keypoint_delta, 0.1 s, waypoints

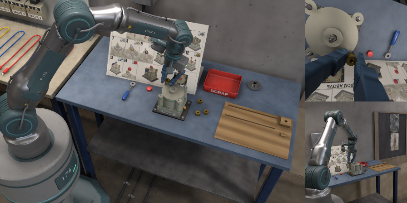R 45 942 963, -19 98 9, -88 -21 44, 19. Base. Camera 1055, -1 75 67, 100 1 0

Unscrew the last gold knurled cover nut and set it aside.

R501501511482495488512503444 B500500500
